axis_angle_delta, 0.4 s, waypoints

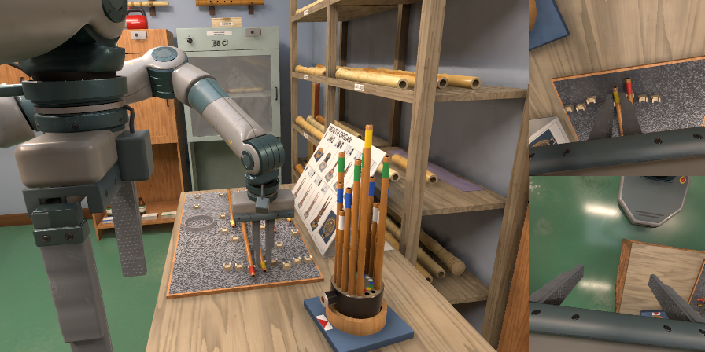R 468 -231 278, 0 0 -100, 0 100 0, 128. L 656 203 52, 0 18 -98, -100 0 0, 14. Base. Camera 567 -526 489, 13 94 -31, 99 -14 -3

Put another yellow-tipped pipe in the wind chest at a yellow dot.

right position: 0.0 0.0 0.0
left position: 0.1 -0.1 -2.2; rotation: -0.87 -0.28 0.41 0.1
base: 0.0 0.0 0.0
